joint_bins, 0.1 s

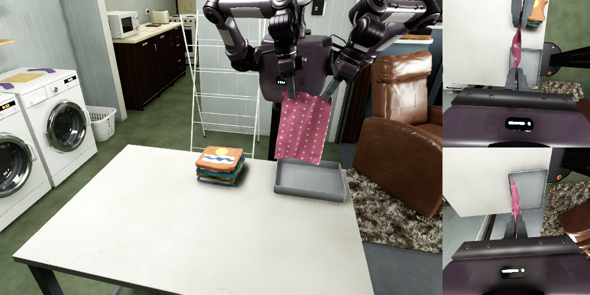R joints 140 16 -111 87 -70 53 77, 474 5 1191, 0 23 -97, -100 1 1, 3. L joints 148 36 -123 99 -62 56 71, 473 111 1191, -1 -38 -93, -100 0 1, 4. Torso joints 705. Base. Camera 1388 -12 1513, -84 -20 -51, -23 97 -1

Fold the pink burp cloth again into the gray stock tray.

128 128 128 128 128 128 128 8 128 128 128 128 128 128 128 9 128 128 133 128
